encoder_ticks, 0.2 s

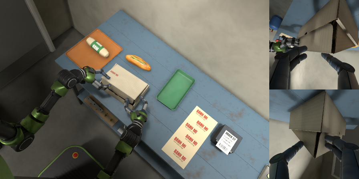R joints -11 -6 96 22 -6 -133, 604 -29 961, 59 75 -29, -81 55 -20, 56, tips 0 -37 145, 12 36 146, -12 36 147. L joints 5 -8 117 11 -51 -119, 569 145 999, 51 -67 -55, 73 67 -14, 37, tips 0 28 145, 12 -26 147, -12 -26 147. Torso joints 687. Base. Camera 233 -238 2071, 35 21 -92, 66 -75 8
1927,1979,3138,2304,1983,540,56,0,-37,145,12,36,146,-12,36,147,2100,1962,3381,2174,1467,699,37,0,28,145,12,-26,147,-12,-26,147,687,0,0,2048

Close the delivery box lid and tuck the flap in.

1931,1966,3156,2316,1978,527,53,0,-34,145,12,35,146,-12,35,147,2100,1955,3376,2175,1478,698,35,0,27,145,12,-27,147,-12,-26,147,687,0,0,2048
